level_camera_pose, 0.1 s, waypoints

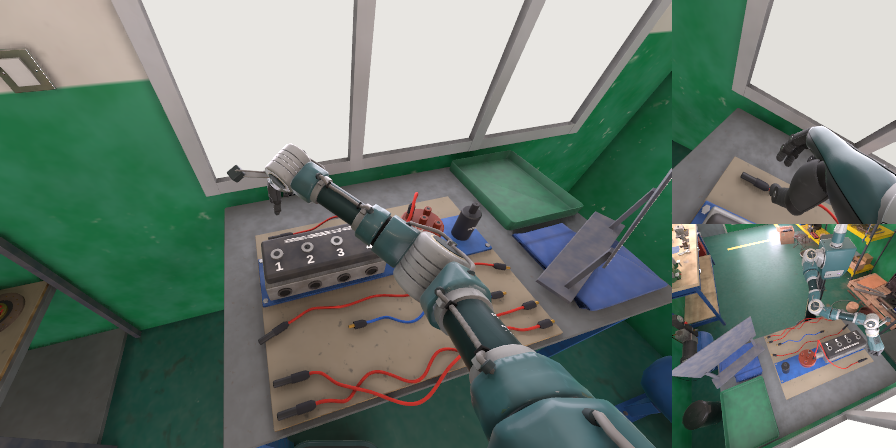R -164 496 523, -17 99 -2, -24 -2 97, 31, tips 15 23 124, 24 69 125, 7 70 125, -10 41 66, -21 39 59. Base. Camera 681, 0 74 67, 100 0 0
R459624381483599498476498597031t500500500i500500500m500500500r500500500l500500500 B500500500

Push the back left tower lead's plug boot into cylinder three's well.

R459636385487599500476497597032r500500499
